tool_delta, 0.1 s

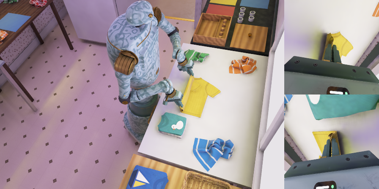R 104 1418 978, 46 87 -18, -81 50 31, 4. L 211 1415 1254, 47 86 -19, 80 -51 -31, 4. Base. Camera 2279, -9 79 61, 99 11 0

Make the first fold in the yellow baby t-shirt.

R500527507500500500496 L500473507500500500496 B500500500
